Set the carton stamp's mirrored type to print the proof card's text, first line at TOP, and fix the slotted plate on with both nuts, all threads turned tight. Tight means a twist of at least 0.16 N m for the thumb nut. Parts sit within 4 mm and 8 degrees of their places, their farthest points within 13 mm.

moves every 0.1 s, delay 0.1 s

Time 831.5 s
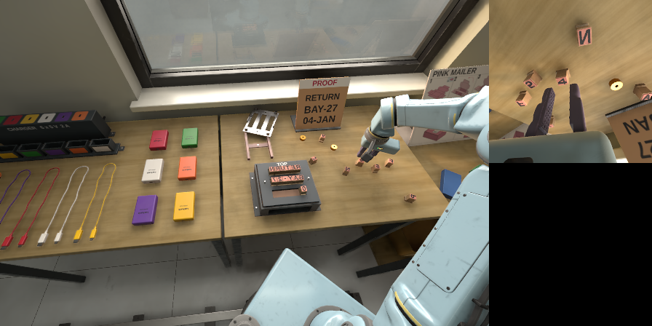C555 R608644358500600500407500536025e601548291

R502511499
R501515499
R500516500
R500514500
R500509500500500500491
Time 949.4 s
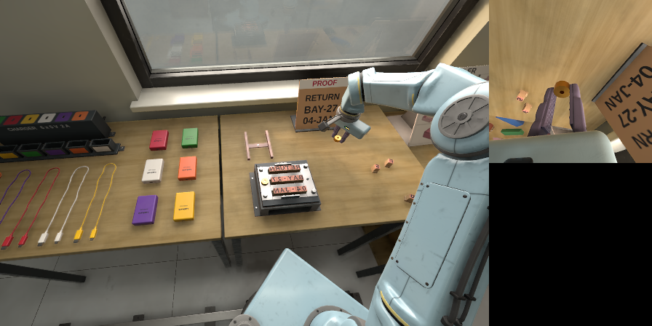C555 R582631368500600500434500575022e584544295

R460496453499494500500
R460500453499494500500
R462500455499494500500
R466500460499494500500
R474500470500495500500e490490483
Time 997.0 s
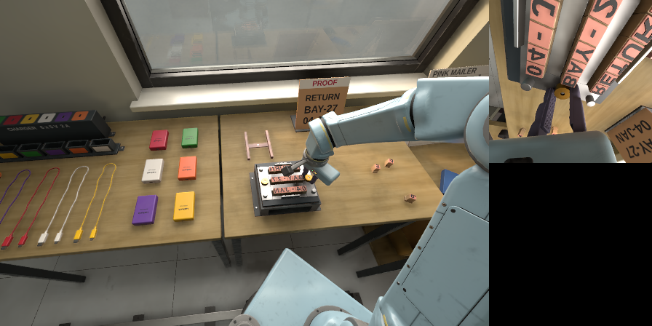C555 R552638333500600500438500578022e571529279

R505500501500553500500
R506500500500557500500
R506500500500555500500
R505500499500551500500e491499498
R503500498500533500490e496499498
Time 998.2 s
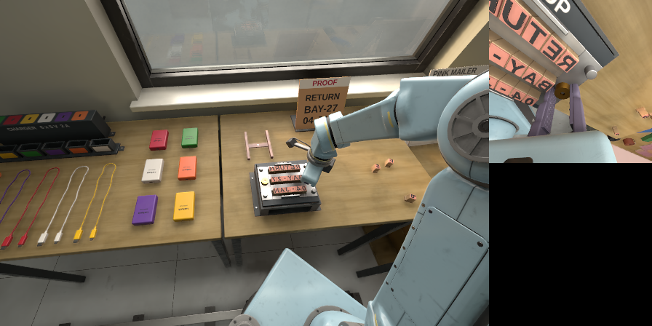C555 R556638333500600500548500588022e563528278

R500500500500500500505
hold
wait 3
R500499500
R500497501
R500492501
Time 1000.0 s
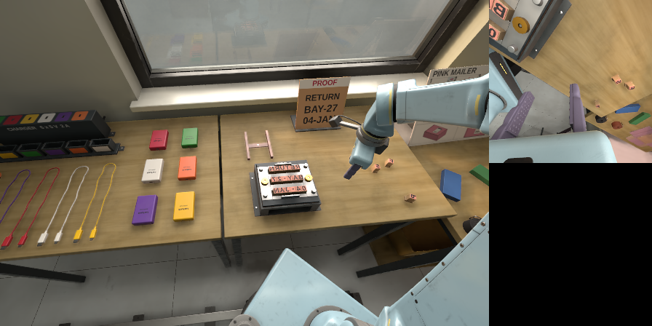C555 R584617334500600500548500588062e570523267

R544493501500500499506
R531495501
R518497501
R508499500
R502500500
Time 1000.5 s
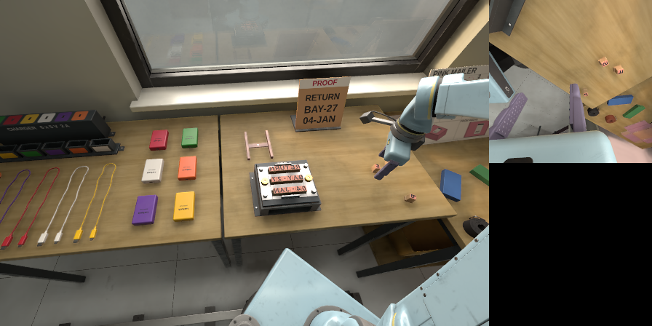C555 R601615335500600500548500588072e577524268

hold
hold
hold
hold
hold
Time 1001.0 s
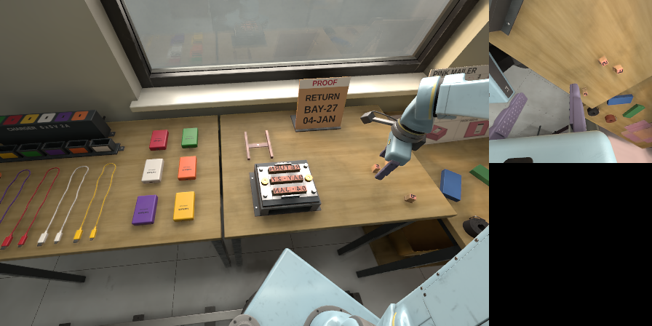C555 R601615335500600500548500588072e578524268

hold
hold
hold
hold
hold
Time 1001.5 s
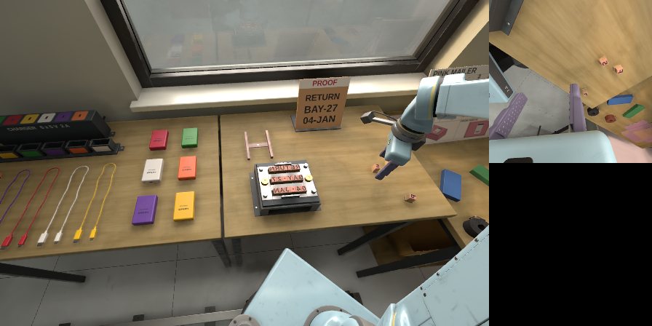C555 R601615335500600500548500588072e577524268

done
